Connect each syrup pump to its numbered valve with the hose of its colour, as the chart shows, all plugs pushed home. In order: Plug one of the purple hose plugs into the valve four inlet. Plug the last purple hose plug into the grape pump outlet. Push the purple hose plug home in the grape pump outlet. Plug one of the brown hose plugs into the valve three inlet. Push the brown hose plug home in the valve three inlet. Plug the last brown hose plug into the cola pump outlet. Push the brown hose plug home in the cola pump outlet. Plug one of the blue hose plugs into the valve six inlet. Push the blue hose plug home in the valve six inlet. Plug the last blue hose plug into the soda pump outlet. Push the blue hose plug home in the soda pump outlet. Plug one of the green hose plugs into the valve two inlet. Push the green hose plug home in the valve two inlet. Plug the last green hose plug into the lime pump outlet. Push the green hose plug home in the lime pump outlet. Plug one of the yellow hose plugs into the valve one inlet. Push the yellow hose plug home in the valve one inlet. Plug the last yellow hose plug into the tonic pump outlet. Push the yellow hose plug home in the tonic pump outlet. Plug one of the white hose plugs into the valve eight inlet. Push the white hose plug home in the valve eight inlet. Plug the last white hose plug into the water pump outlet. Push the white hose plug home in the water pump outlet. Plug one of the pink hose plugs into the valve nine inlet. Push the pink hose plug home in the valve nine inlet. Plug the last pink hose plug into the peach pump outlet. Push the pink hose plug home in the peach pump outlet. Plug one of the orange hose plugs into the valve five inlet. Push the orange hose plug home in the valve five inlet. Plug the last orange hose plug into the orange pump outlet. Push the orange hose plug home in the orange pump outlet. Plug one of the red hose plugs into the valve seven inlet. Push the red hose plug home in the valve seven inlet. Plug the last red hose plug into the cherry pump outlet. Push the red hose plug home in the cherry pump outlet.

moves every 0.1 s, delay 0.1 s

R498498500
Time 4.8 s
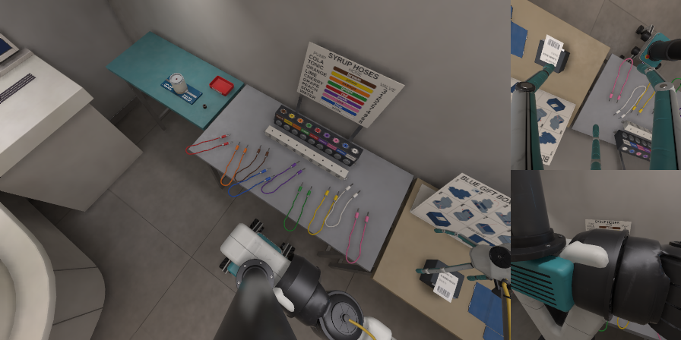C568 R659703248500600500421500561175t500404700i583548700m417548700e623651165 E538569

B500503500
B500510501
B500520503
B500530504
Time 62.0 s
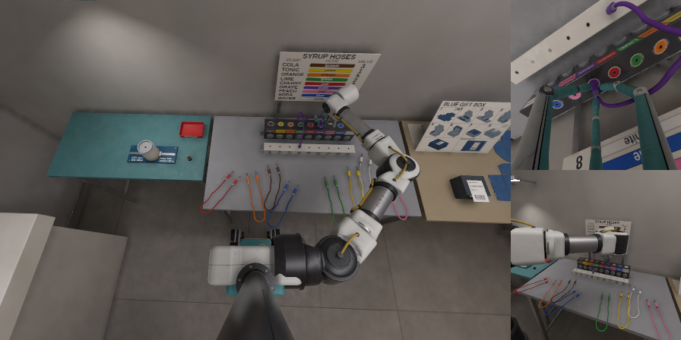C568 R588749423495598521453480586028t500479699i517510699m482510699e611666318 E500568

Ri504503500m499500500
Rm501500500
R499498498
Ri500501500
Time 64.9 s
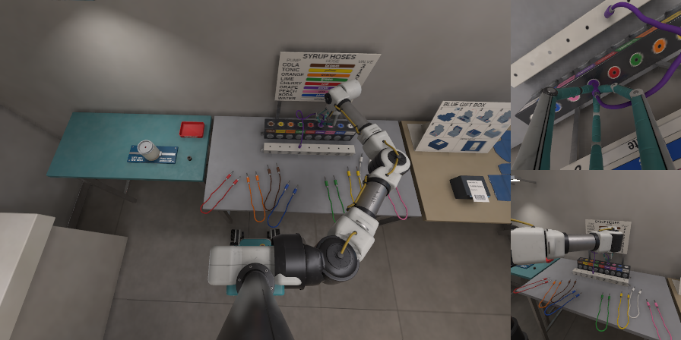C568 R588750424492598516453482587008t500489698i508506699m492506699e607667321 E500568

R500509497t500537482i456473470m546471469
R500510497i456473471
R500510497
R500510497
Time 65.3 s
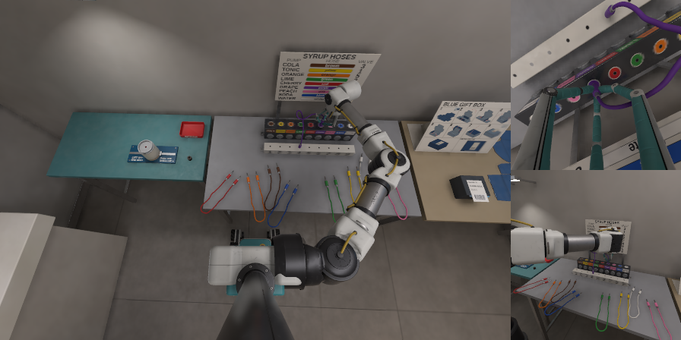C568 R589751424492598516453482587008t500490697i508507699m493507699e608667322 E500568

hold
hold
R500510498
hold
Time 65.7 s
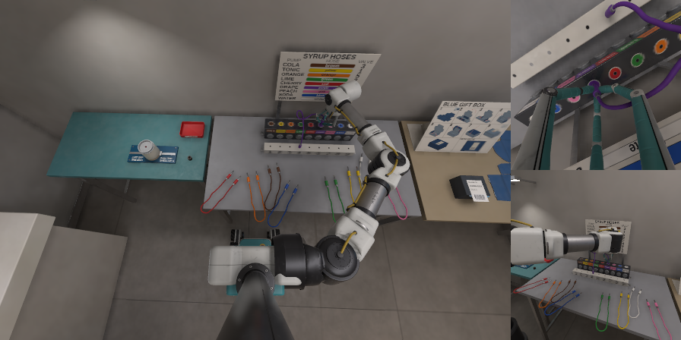C568 R589751425492598516453482587008t500490697i508507699m493508699e608668322 E500568

hold
R500510498
hold
hold
R498510498
hold
R497511499
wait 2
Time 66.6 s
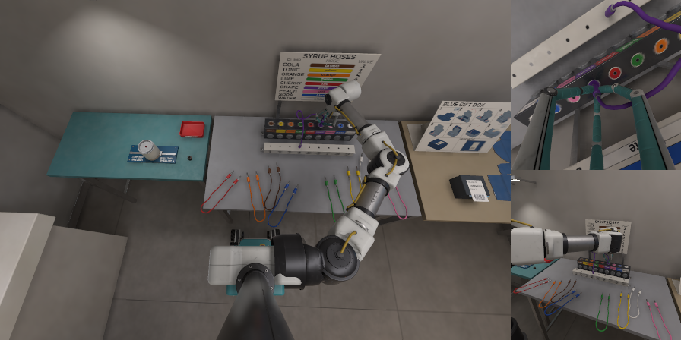C568 R589751425492598516453482587008t500490697i508507699m493508699e607668323 E500568

hold
hold
R497512498
hold
hold
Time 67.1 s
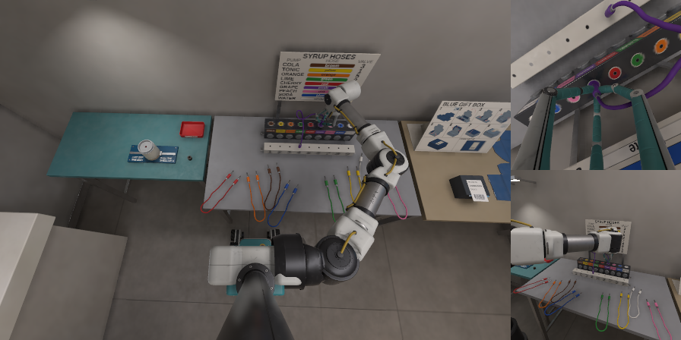C568 R589752425492598516453482587008t500490697i508507699m493507699e607668323 E500568

hold
hold
R497508498
R497509499
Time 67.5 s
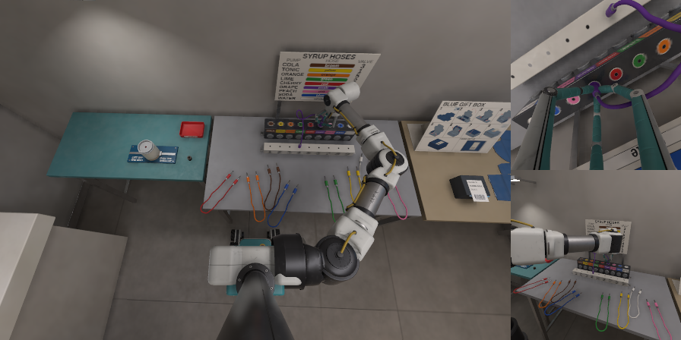C568 R588753424492598516453482587008t500490697i508507699m493507699e607668322 E500568

R497509499
hold
hold
R498503498t500535484i457473472m545471470
R498499498t500523490i470480482m531479481
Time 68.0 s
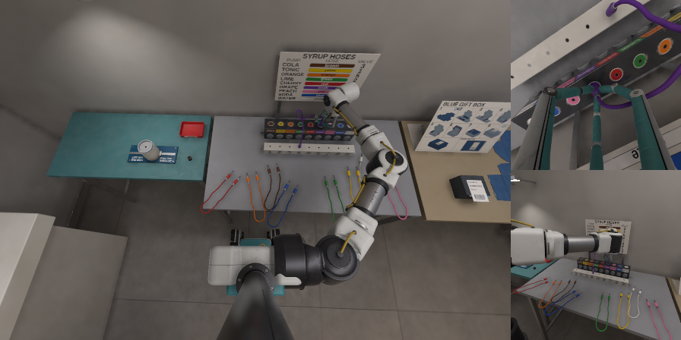C568 R588754425492598516453482587008t500490697i508507699m493507699e606669323 E500568

R498498498t500498499i497496496m503495495
R498496498t500481502i517508500m482507500
R499494498t500479502i521510501m479510501
R499489497t500482502i522512502m479511502e501494500
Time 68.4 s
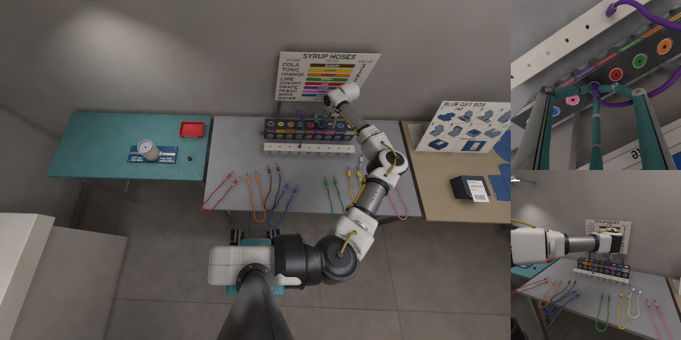C568 R588753423492599515453483587028t500477698i516510698m483510698e607668321 E500568

R500483497t500495501i514508501m493504501e502491500
R500475496
R501464493m502499500
R501454489t500501500i500501500
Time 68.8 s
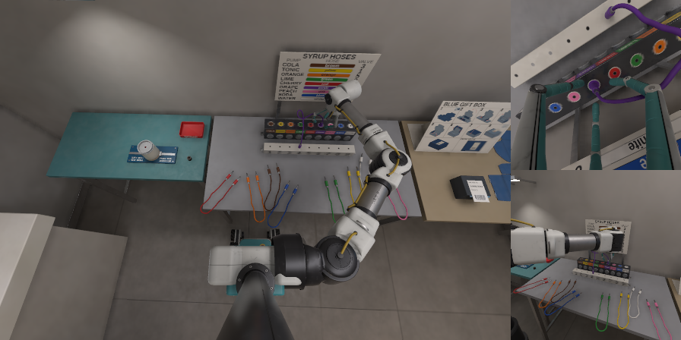C568 R588749423492598515453483587057t500467700i534519699m471517700e608666320 E500568

R503442484i498500500
R503433478i497499500e519473484
R504426474i496499500
R504422472500499500500i496498500
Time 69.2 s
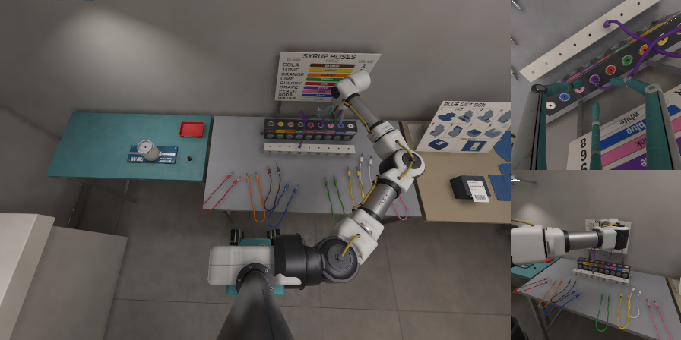C568 R589732419492598516453482587056t500468700i533519699m472516699e613659316 E500568

R502419475502492499500i496498500
R500419477505484498500
R492426471508475496500e518477476
R482437460511468494500
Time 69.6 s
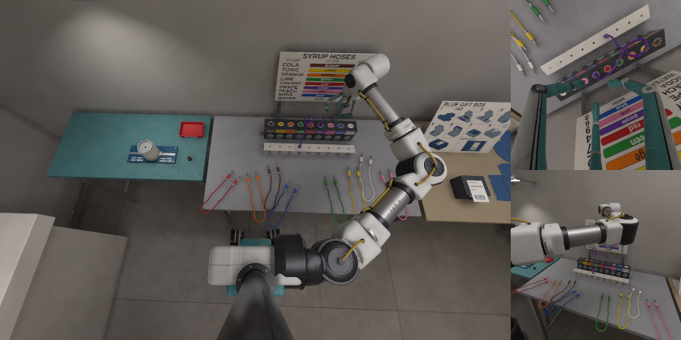C568 R591706411492598518447480583052t500468700i528517700m472516699e620650310 E500568

R471461447513463492500i500499500
R463486438514461491500
R460505435514460489500
R460513438515459488500
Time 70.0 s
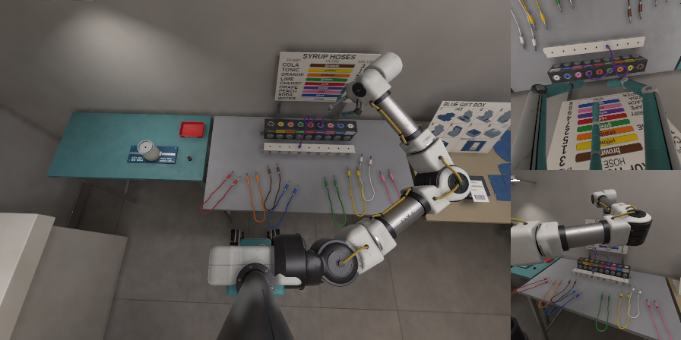C568 R583691397491595529418476553052t500468700i528516700m472516699e629646297 E500568

R460517445515459486500
R462520455515460485500
R463526473515461484500
R465533491515461483500
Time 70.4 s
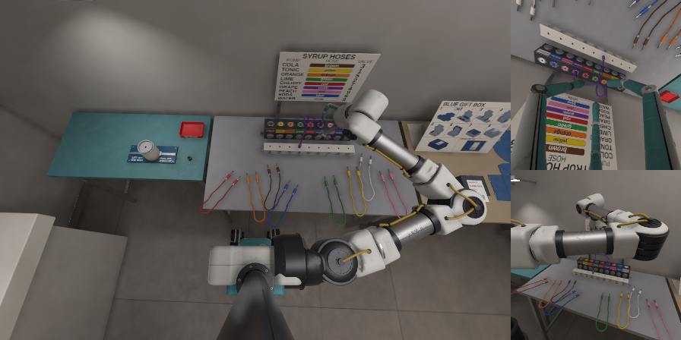C568 R571695380490591541401486506052t500468700i528516700m472516699e636650283 E500568

R466542509516462481500e499513503
R466551521516463480500
R463559525517464479500
R460567523517464478500
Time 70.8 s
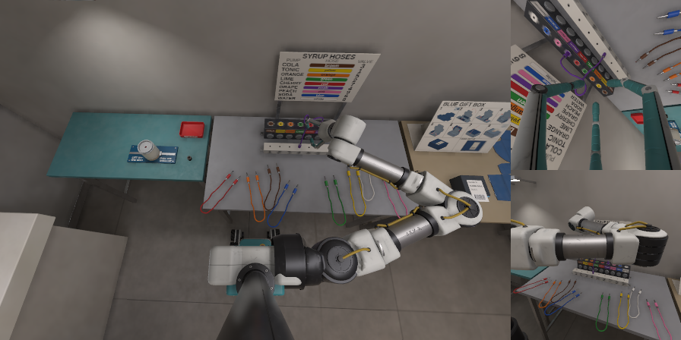C568 R559708381488585552408510463052t500468700i528516700m472516699e636655283 E500568

R454574515518465476500
R450580505518466475500
R444583490519467474500
R441583477519468473500e473554523
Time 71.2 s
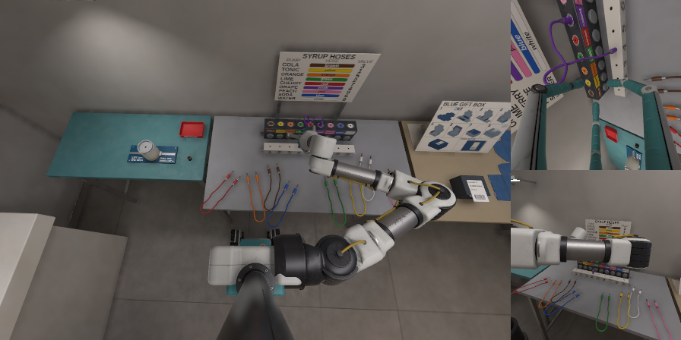C568 R546731388487577562436541435052t500468700i528516700m472516699e630667293 E500568

R438579463518469473500
R439571453518471473500
R447557445516475475500
R458543443514479478500
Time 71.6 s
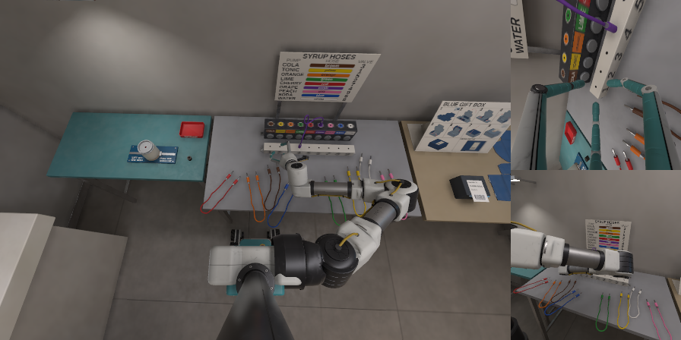C568 R524761377485567573484571431052t500468700i528516700m472516699e617690302 E500568

R475528450511485483500e484529499
R488519461508490489500e493517496
R497512475504494494500e500507494
R501509485502497497500
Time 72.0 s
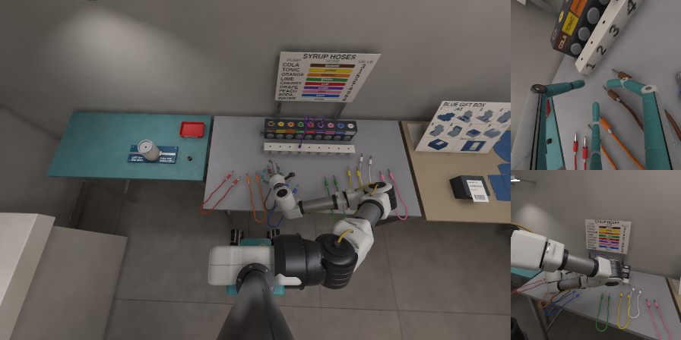C568 R516770362484561578510580440052t500468700i528516700m472516699e612698302 E500568

R501505492
hold
hold
hold
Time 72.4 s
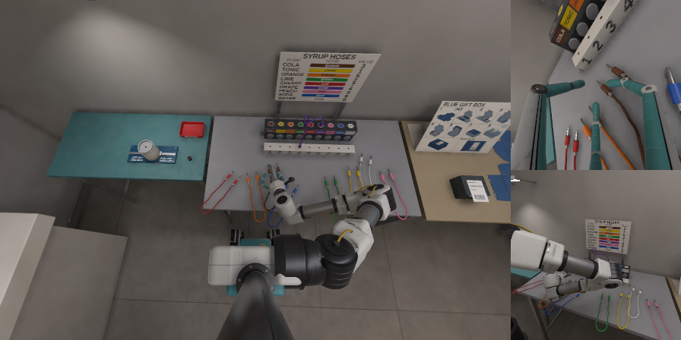C568 R517772359484560578512580441052t500468700i528516700m472516699e612699301 E500568

hold
hold
R499499500
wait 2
R499508505499499500500t500506500i495498500m504498500
R499517509498498500500
R499523509t500506500i495498500m504498500
